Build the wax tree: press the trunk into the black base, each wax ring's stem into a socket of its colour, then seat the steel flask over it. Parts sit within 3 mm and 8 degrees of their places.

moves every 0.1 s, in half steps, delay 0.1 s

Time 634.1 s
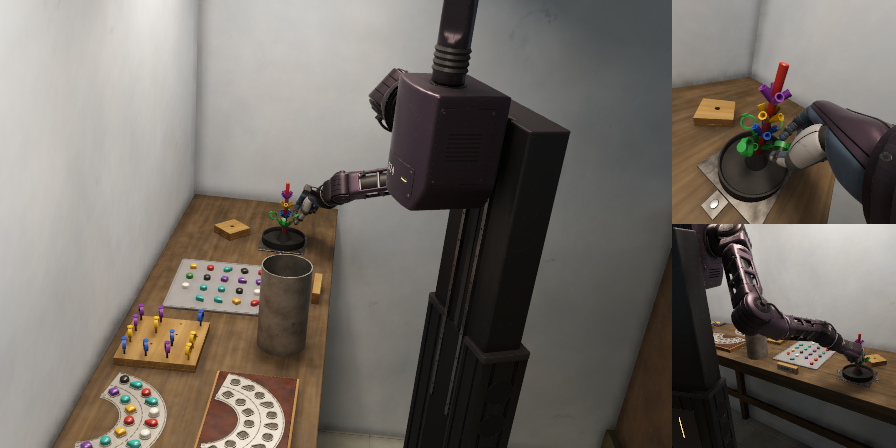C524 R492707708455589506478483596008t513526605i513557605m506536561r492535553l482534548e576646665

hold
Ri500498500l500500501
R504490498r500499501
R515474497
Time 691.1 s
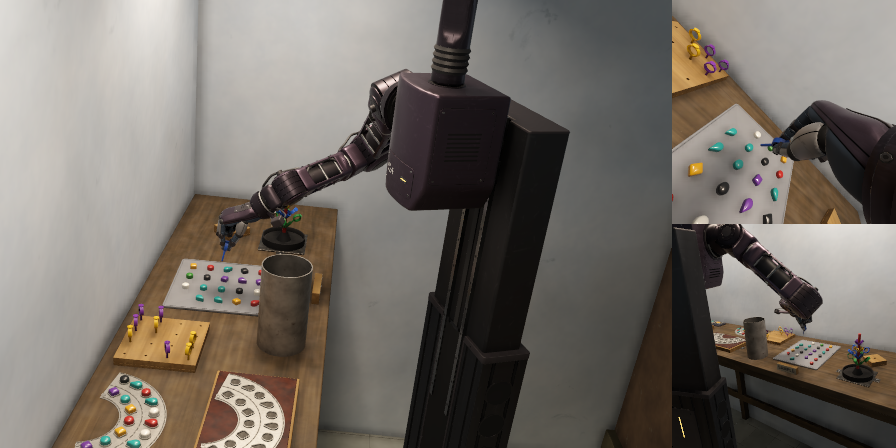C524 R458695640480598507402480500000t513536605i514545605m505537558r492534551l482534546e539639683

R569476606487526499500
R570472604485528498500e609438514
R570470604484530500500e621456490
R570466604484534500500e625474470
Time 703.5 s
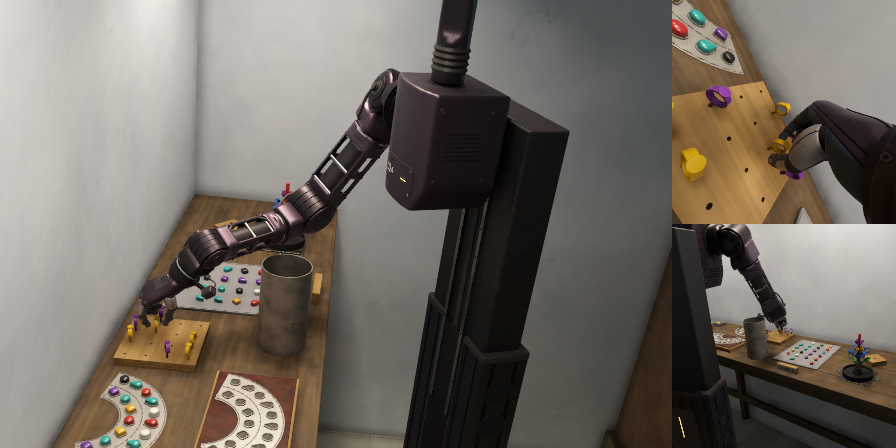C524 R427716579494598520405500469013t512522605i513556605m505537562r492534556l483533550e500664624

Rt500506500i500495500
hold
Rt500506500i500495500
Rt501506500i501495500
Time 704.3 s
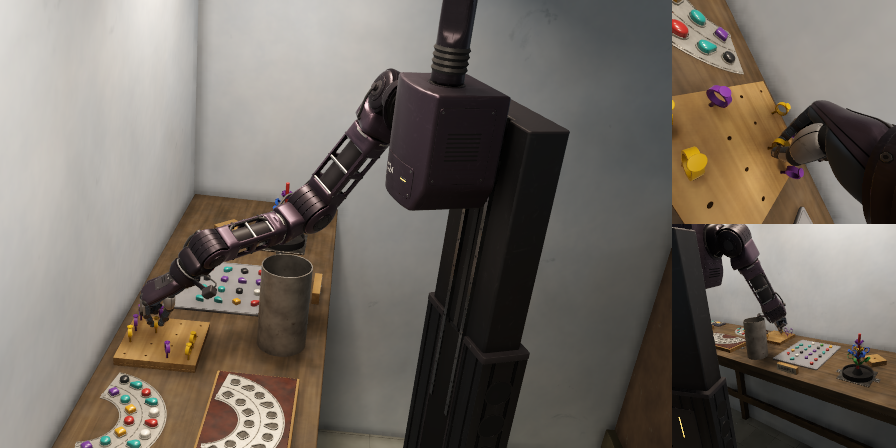C524 R427716579494598520405500469000t513533605i513546606m505537562r492534556l483533550e500664625

R501492498t500504499i500496499
R501480498t501506498i501494498m500500498r500500498l500500498
R501466498t501507498i501493498m500500497
R501454498r500500497l500500498
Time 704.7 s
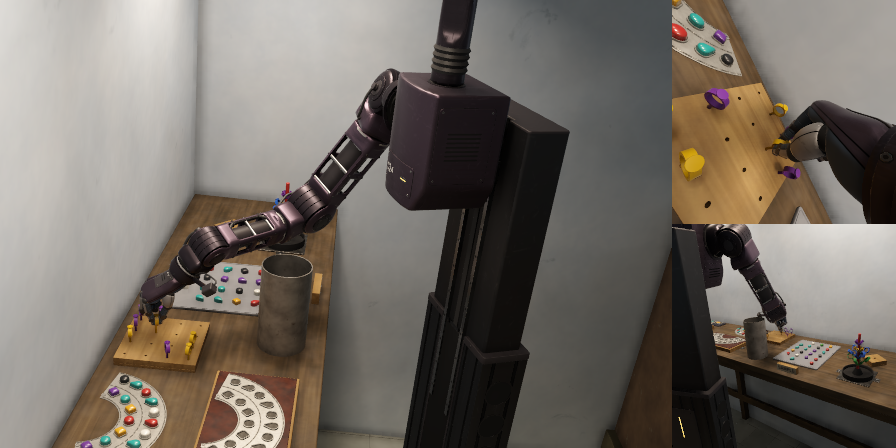C524 R427713579494598520405500469000t513535605i514545606m505537561r492534555l483533549e500664625

R501452498m500500497l500500498
R501458498r500500498
R503472499r500501498
hold
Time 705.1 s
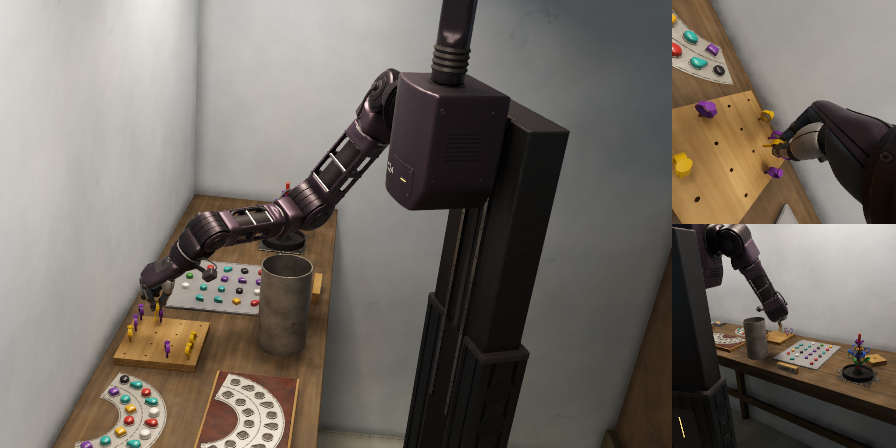C524 R427705579493598520405500469000t512534605i514544606m505537558r492534552l482533547e499663626

R503496499
R501498498
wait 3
R502480504e492494514
R505462516498498499500
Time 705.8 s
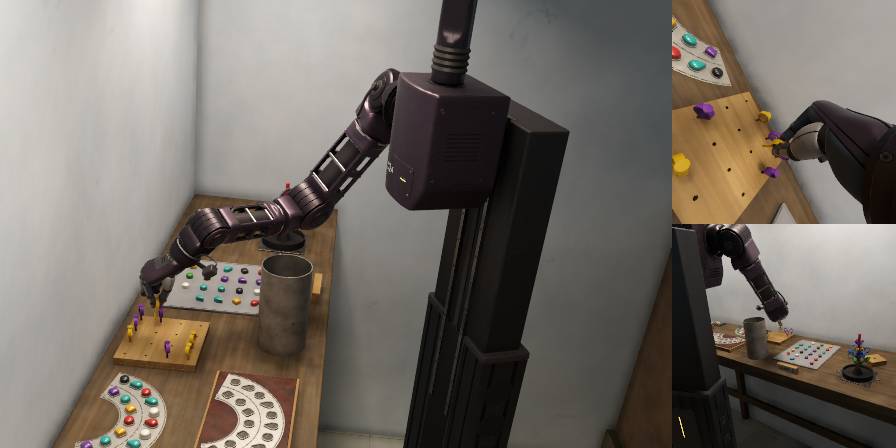C524 R427703580494598520405500469000t512534605i514544606m505537558r492535551l482533547e499663627

R508454551496494495500
R515462584493488492500
R518468611491484488500
R519470621489484487500
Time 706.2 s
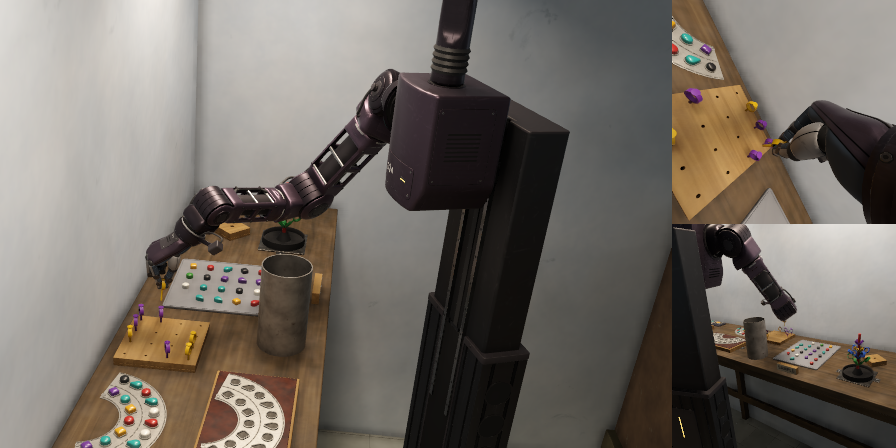C524 R429696593497599516407503463000t512534605i514544606m505537558r492535551l482533547e500660642

R518472623489484487500
R521472622491482488500
R521474622491482488500
R520474624489482487500
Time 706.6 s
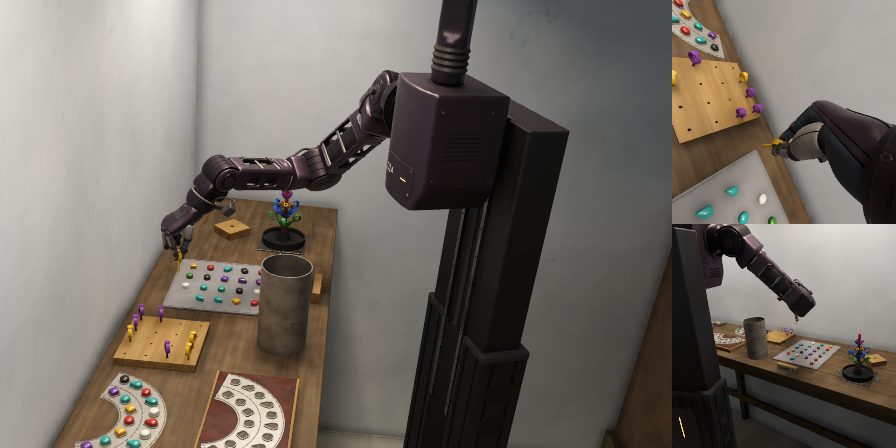C524 R433691614502599510412507453000t512534605i514544606m505537558r492535551l482533547e504653659

R518474623489484487500
R520476624489484487500
R523480621493486487500
R524484619496486486500
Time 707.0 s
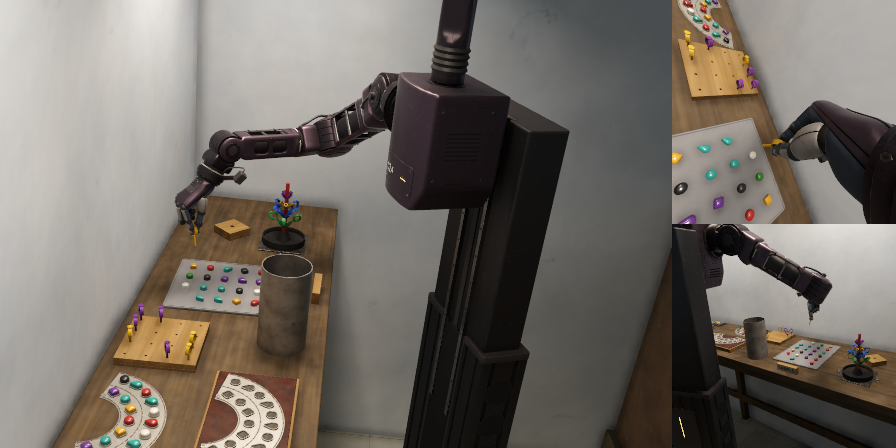C524 R437687640511599503419510442000t512534605i514544606m505537558r492535551l482533547e511635680

R527492619500488484500
R531500616505488482500
R537514613513492482500
R544524610520494481500
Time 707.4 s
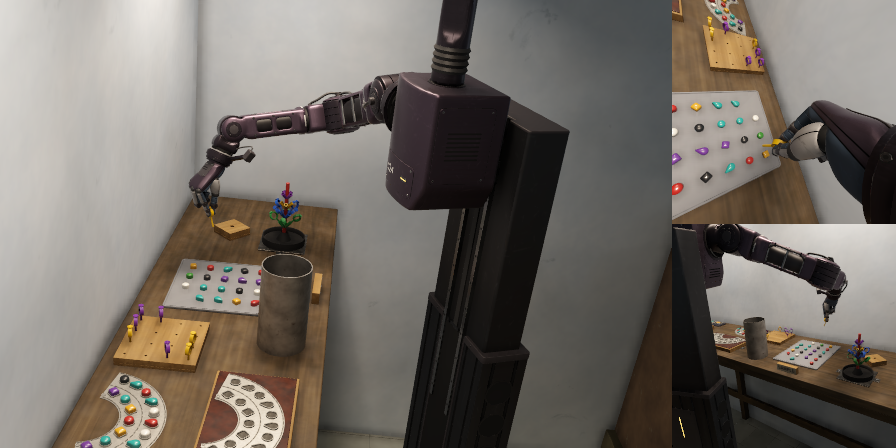C524 R443686663521598507425520437000t512534605i514544606m505537558r492535551l482533547e514625686

R550532606526496478500
R554528604527494476500
R555516602524494474500
R555498602516492472500
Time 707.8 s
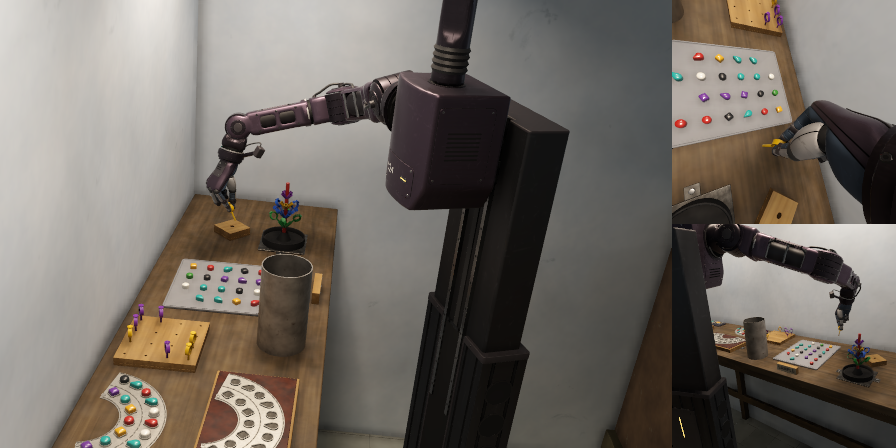C524 R453691684534591522431540439000t512534605i514544606m505537558r492535551l482533547e515621689

R555478598507490472500e486460508
R555466591500490472500e480448507
R554464583499490474500e475452504
R552472571498492476500e483472497
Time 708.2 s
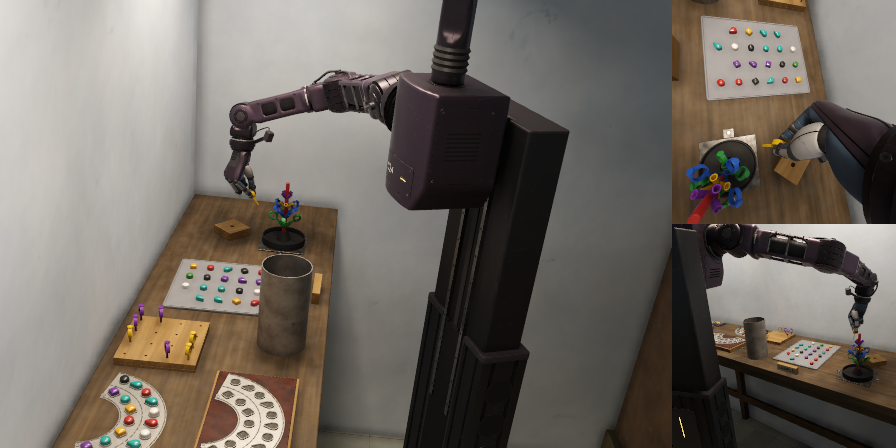C524 R464686702548584526444552436000t512534605i514544606m505537558r492535551l482533547e513612690

R547492547498494483500e488482498
R538510522e497492501
R524512507
hold
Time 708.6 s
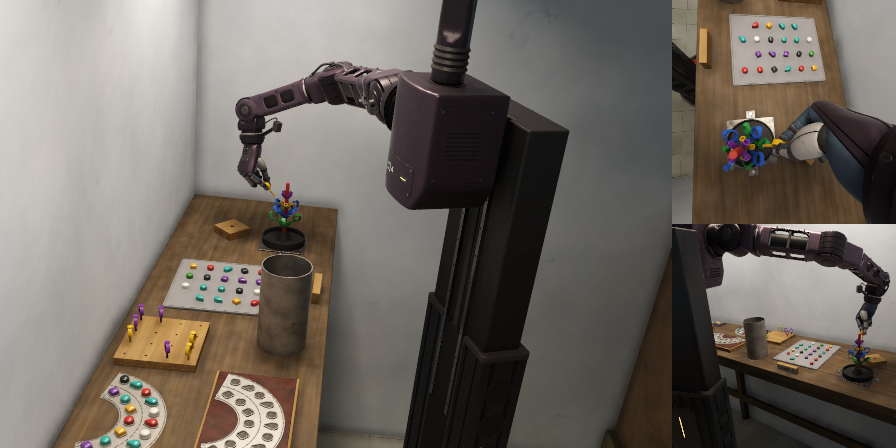C524 R471687709553580526449556434000t512534605i514544606m505537558r492535551l482533547e511609690

hold
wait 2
Rt502508497i501495498
R503498495
R502498492t501507497
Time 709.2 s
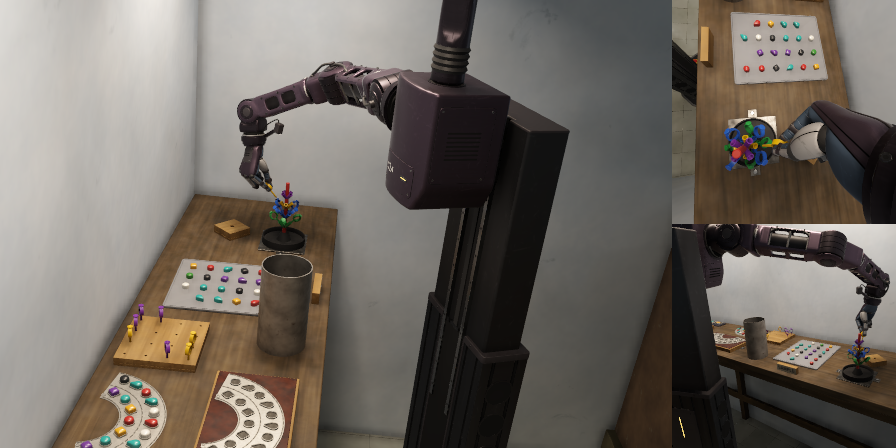C524 R471687709554580527449556434000t513535605i514544606m505537558r492535551l482533547e511609690

Rt500506498
hold
hold
hold
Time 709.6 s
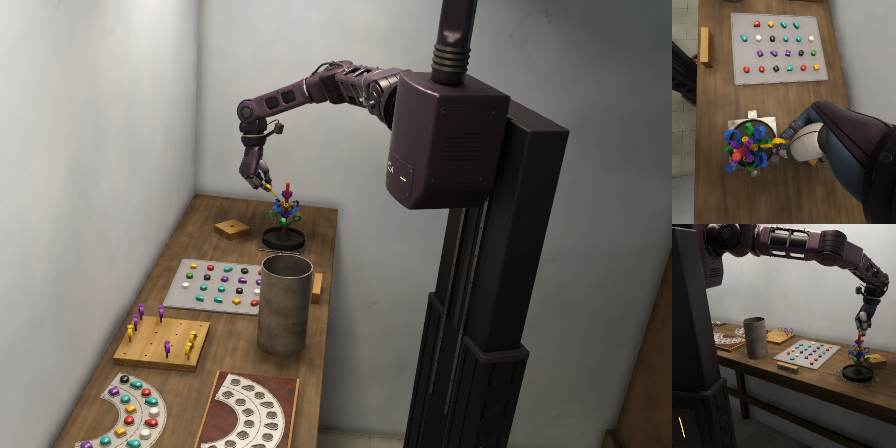C524 R471687709553580527449556434000t512535605i514544606m505537558r492535551l482533547e511609690

hold
hold
R509496500496500507500e492462502
R512498500498500512500e479428497
R515500497497502514500
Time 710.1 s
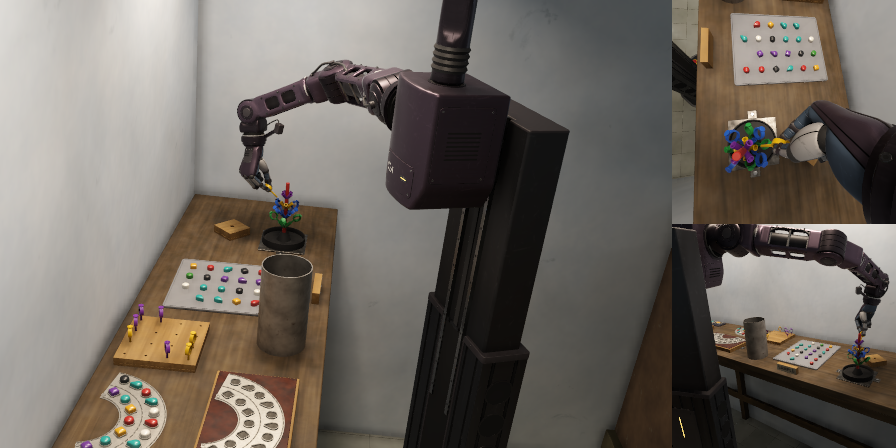C524 R471687709552581526449554433000t512535605i514544606m505537558r492535551l482533547e511607690

R517502498498504512500e470440488
R515506502500504509500e482476495
R511510501
R504514498
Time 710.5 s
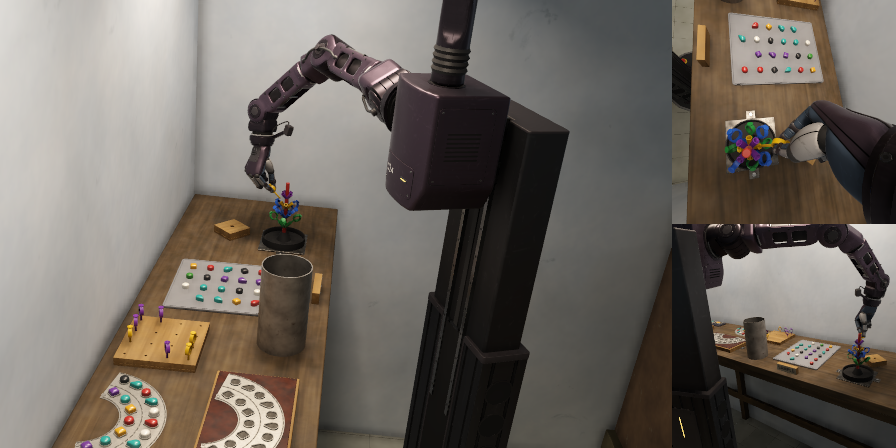C524 R474687709546585525444550434000t512535605i514544606m505537558r492535551l482533547e506594689

R504512498
R508510498
R511506497
hold
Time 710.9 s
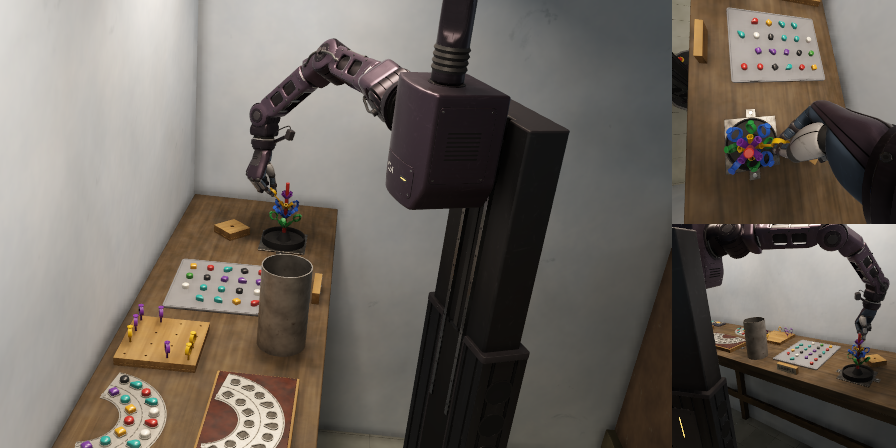C524 R475691710546585524443549434000t512535605i514544606m505537558r492535551l482533547e507597689

hold
hold
hold
hold
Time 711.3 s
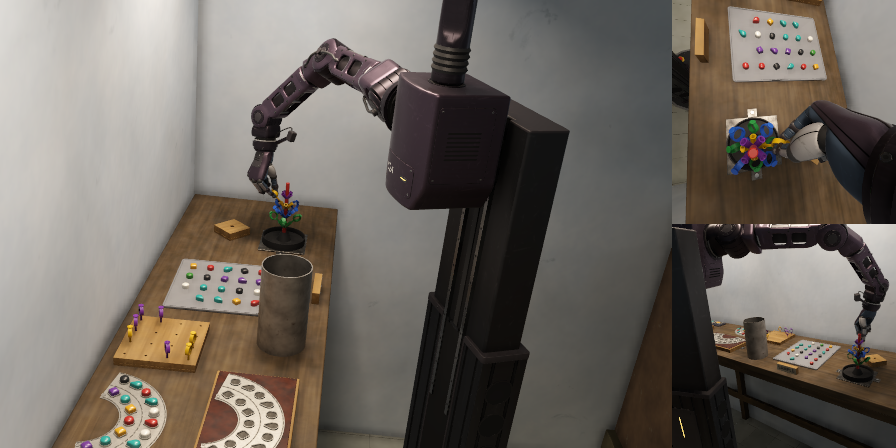C524 R476691710546585525443549434000t512535605i514544606m505537558r492535551l482533547e507597689

hold
hold
R509504496
R514510496
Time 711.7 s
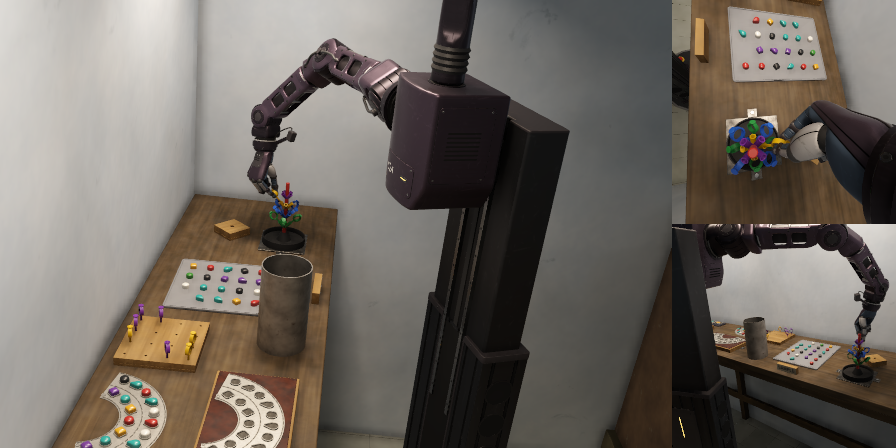C524 R476691709546585524443549434000t512535605i514544606m505537558r492535551l482533547e507597689

hold
hold
R504500498
hold
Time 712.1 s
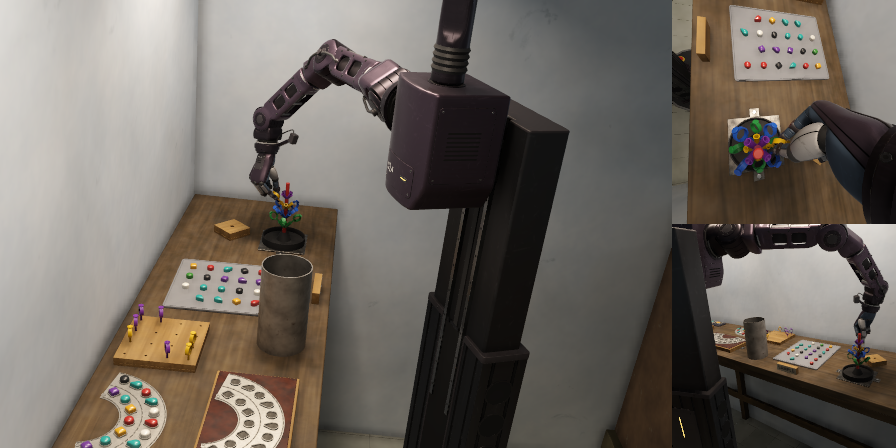C524 R477692709546585524443549434000t512535605i514544606m505537558r492535551l482533547e507597690

hold
hold
Rt500503499i500497499
Rt501500500i500499500
Rt500498500i500502500
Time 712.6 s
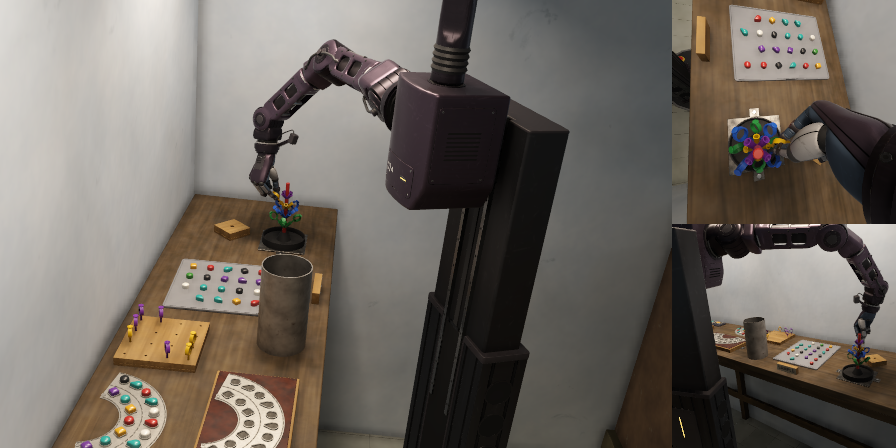C524 R477692709546585524443549434000t512535605i514544605m505537558r492535551l482533547e508597690

Rt500496500i500505500
Rt500492500i499510500m500500501r500500501l500500501
Rt500493500i499510500m500500502r500500502
Ri498509500
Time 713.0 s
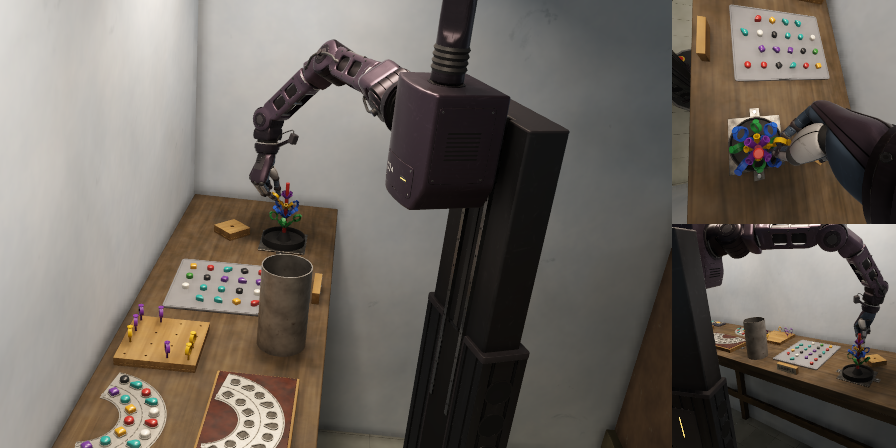C524 R477692709546585524443549434000t512531605i514547605m505537558r492535551l482533547e508597690

Ri499502500m500500502r500500502l500500501
R496488495i500499500m500500502l500500501
R483472493t501499500i500497500l500500501
R475460488498494499500m500500502r500500501l500500501
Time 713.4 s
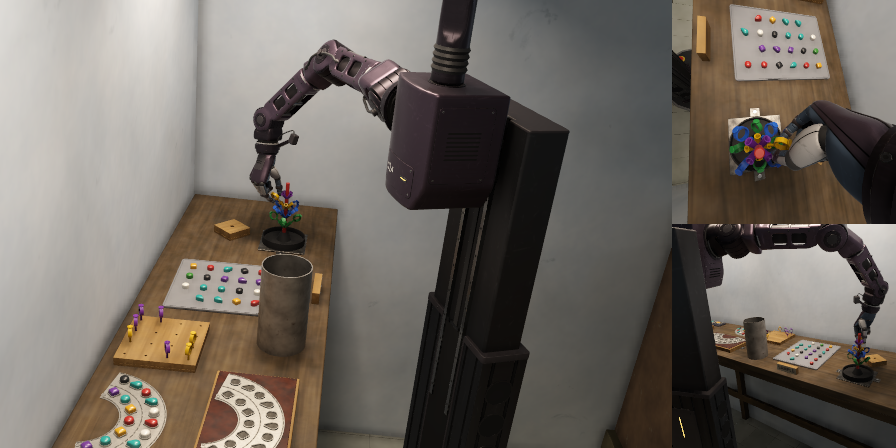C524 R477692709546585524443549434006t512527605i513554605m505537561r492535554l482533548e507596689

R473460483499486497500l500500501e497492498
R485476478498474496500r500499501
R501504473496466495500
R514524467491460495500
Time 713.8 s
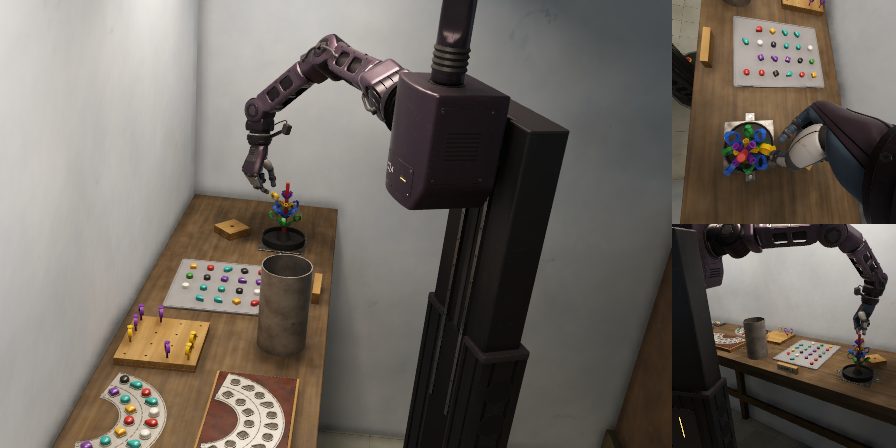C524 R472686707545585528450549429006t513526605i513552605m505537562r492534555l482533549e506594689

R516532459490458497500
R511528444490460501500
R504522429488460505500
R494516414483462509500
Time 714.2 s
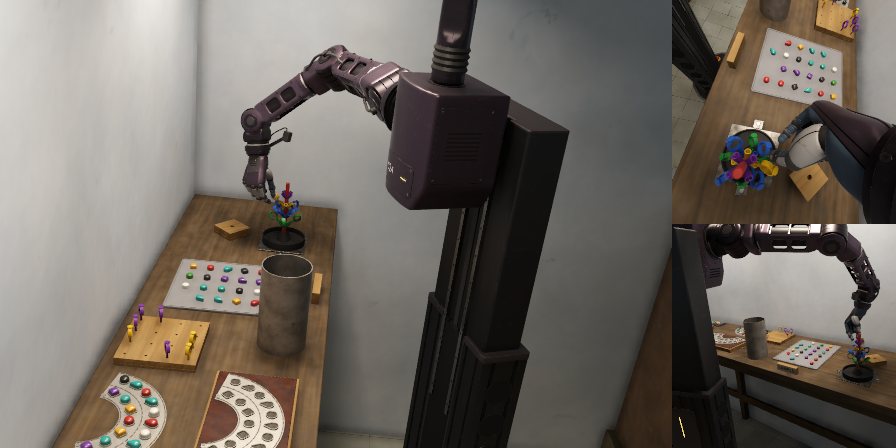C524 R474692700538586534471546416006t513526605i513552605m505537562r492534555l482533549e509601690

R484510399479464513500
R478506389475468516500
R470500382474470517500
R469498379474472517500
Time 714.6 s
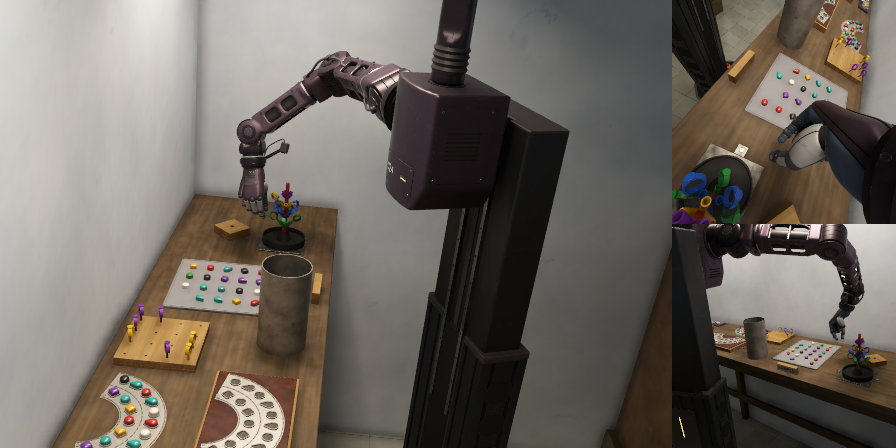C524 R470694679521593529492531405006t513526605i513552605m505537562r492534555l482533549e512607691

R468496378476474518500
R466496377476474518500
R466496377476474518500
R468498378476472518500
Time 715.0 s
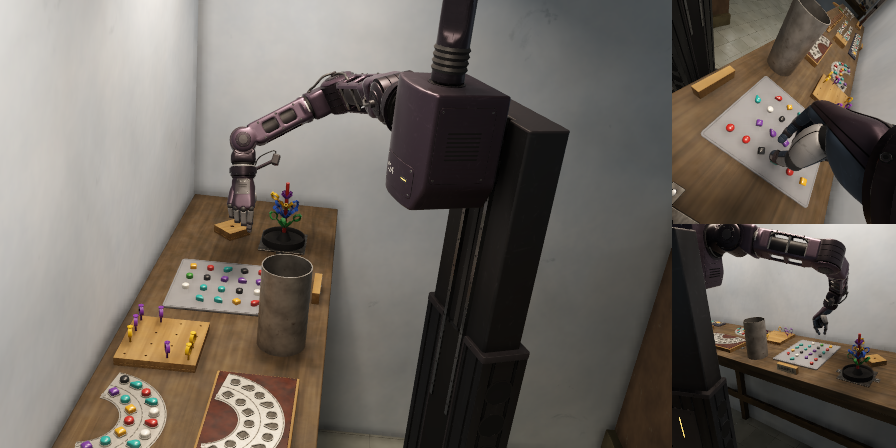C524 R464694659508598518505517402006t513526605i513552605m505537562r492534555l482533549e513616689

R469498377477470517500
R471498376482468515500
R477498374487468515500e460556450
R482500373490466513500e450542446
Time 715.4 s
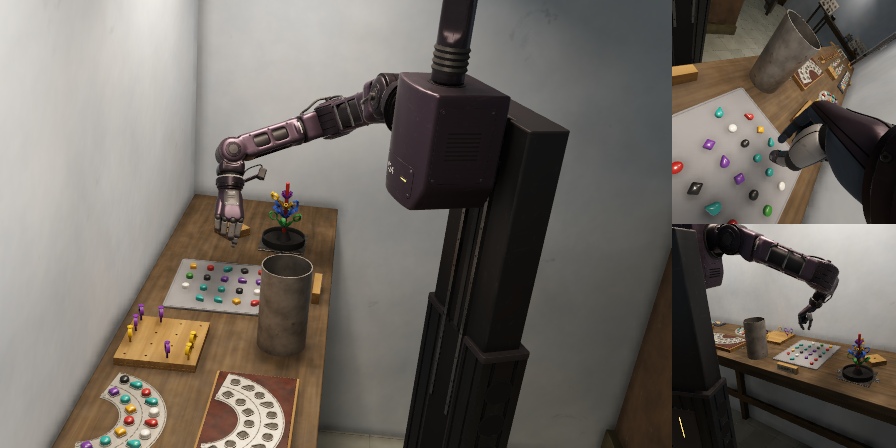C524 R457694636495600504523505403006t513526605i513552605m505537562r492534555l482533549e509631682

R487502373496462511500e438528442
R489504372500458509500e429520435
R491506373498456508500e424510427
R490508375495458504500e424506418
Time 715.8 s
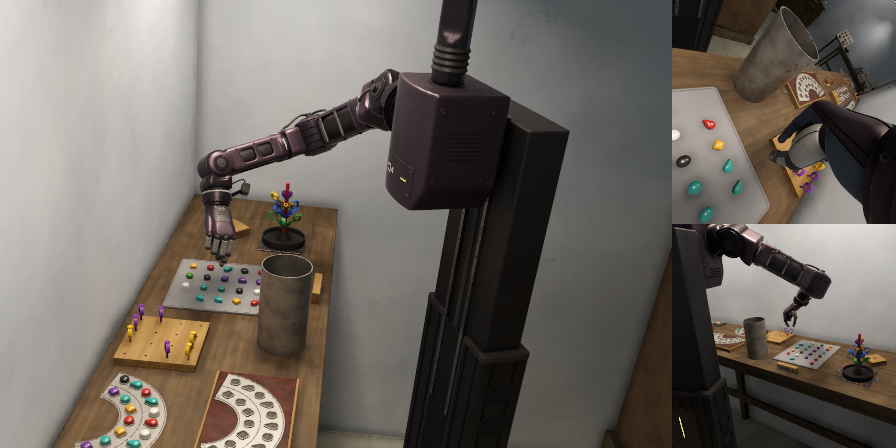C524 R454694612487599498546504411006t513526605i513552605m505537562r492534555l482533549e498637670

R487510376494458503500e425500409
R486512378492458502500e424496399
R486512379492458502500e431488394
R486524391493462501500e441490389
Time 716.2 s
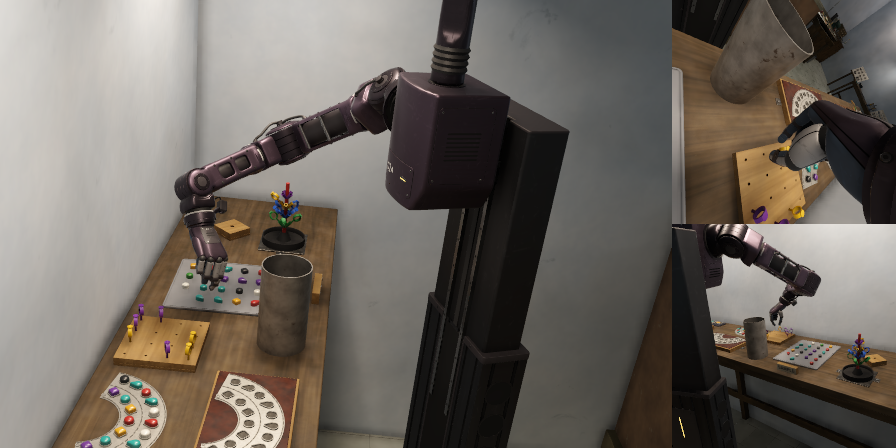C524 R451696588486599490569503427006t513526605i513552605m505537562r492534555l482533549e483638653

R489540406495466502500e461502386
R492552436496476500500e484516406
R498550467497488501500e499520440
R501538489
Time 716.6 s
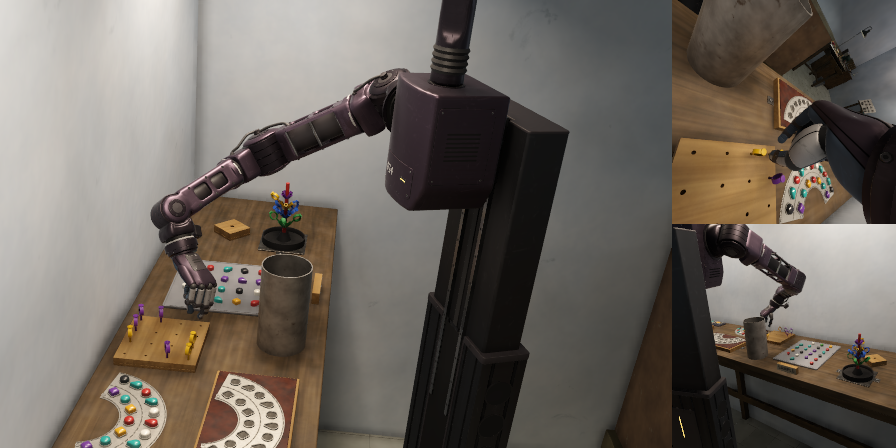C524 R448704569489598483584500446006t513526605i513552605m505537562r492534555l482533549e474639630

R503520499
hold
hold
hold
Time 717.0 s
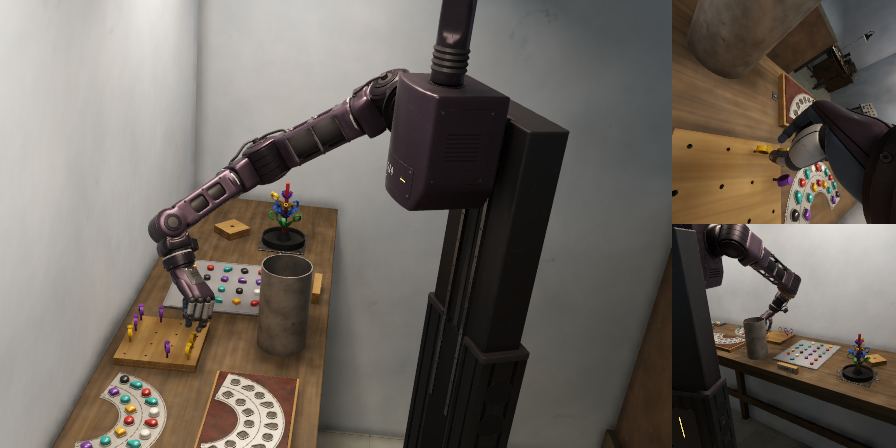C524 R448708569489598483584500446006t513526605i513552605m505537562r492534555l482533549e475640628

R501512503t500496500i500504500
R501526507
R501538507i500504500
R501538503
R503526499
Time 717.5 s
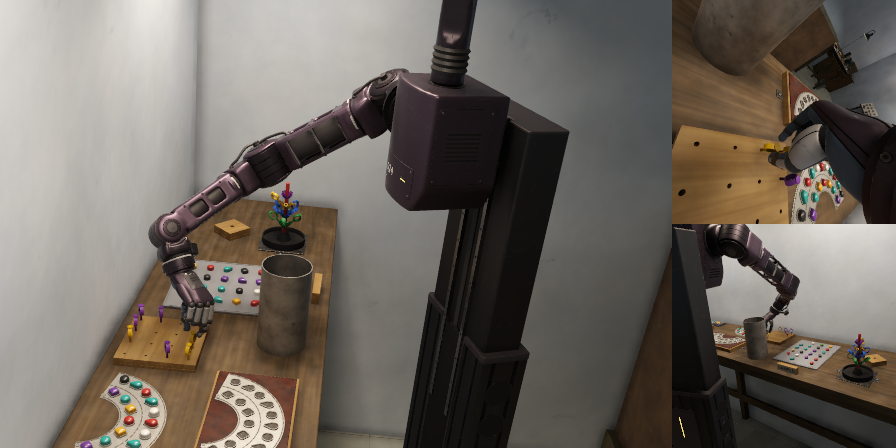C524 R448712570489598483584500446011t513523605i513556605m505537562r492534555l482533549e476642627

hold
hold
hold
hold
hold
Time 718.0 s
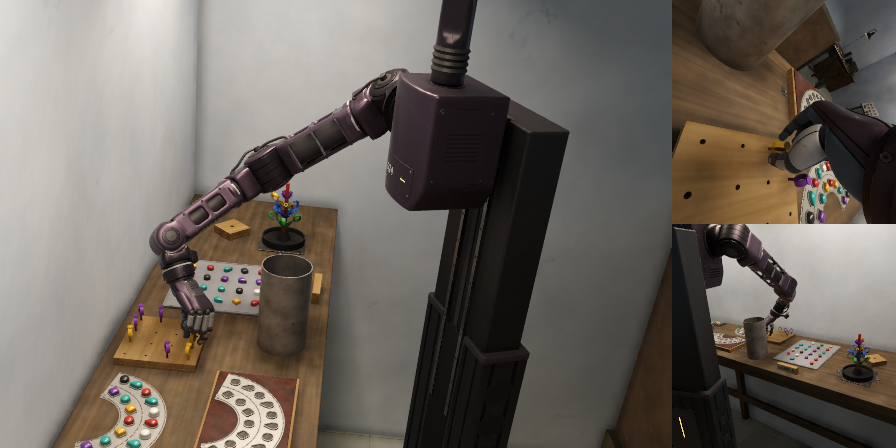C524 R448716570489598483584500446012t513522605i513557605m505537562r492534555l482533549e477643625

R502498501
hold
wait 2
Rt500507500i500496500
R501500498
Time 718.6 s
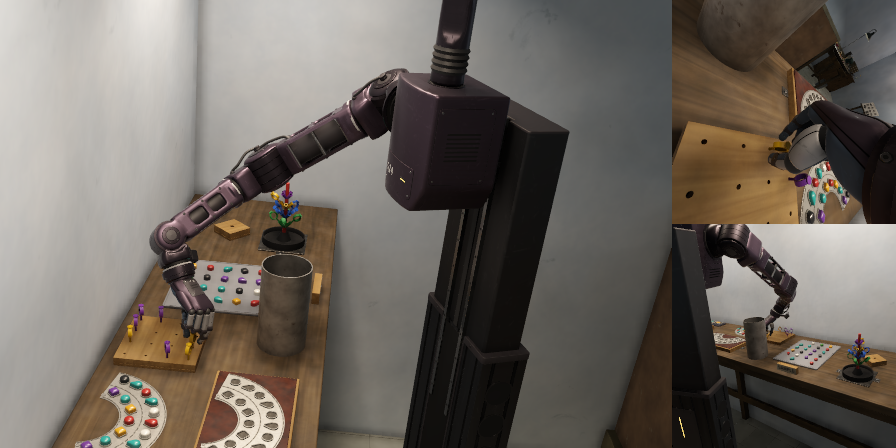C524 R448716570489598483584500446011t513523605i513556605m505537562r492534555l482533549e476643625

Ri500495500
Rt500506500i500495500
Rt500505500i501495500
Rt500505500i501495500
